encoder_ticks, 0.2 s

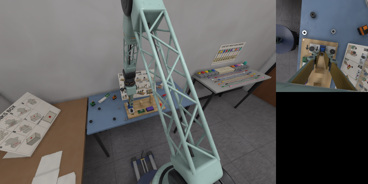R joints -3 44 116 0 20 93, 719 41 88, 0 0 -100, 100 1 0, 22. Torso joints 149. Base. Camera 60 184 826, 71 -23 -66, -31 -95 0
2010,2551,3363,2053,2278,3101,22,149,0,0,2048

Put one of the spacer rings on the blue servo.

2010,2550,3363,2054,2278,3106,32,149,0,0,2048
